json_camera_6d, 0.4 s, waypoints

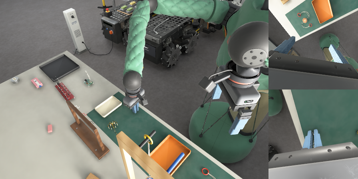R 6 106 987, 8 70 71, -65 58 -50, 7. L 247 60 512, 8 70 71, -7 -71 70, 110. Camera 788, -8 -70 -71
{"right": {"position": [0.006, 0.106, 0.987], "rotation": [0.758, 0.422, -0.497, -0.647, 0.578, -0.497], "gripper": 0.007}, "left": {"position": [0.247, 0.060, 0.512], "rotation": [-0.995, 0.104, 0.007, -0.069, -0.708, 0.702], "gripper": 0.110}}

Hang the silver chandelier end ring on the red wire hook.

{"right": {"position": [0.007, 0.105, 0.984], "rotation": [0.761, 0.527, -0.377, -0.647, 0.578, -0.497], "gripper": 0.009}, "left": {"position": [0.247, 0.060, 0.512], "rotation": [-0.995, 0.103, 0.007, -0.069, -0.708, 0.703], "gripper": 0.110}}
